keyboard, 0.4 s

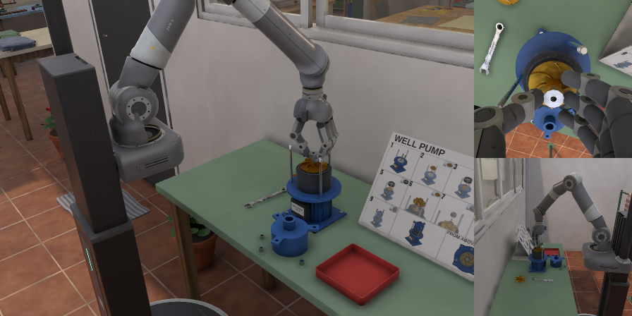R 181 658 1306, 0 100 -1, 86 -1 -51, 24, tips 0 -24 175, 30 19 177, 0 23 178, -30 19 177. Camera 891, -4 45 89, 100 8 0

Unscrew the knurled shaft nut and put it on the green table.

> d1 w1 q45 x15
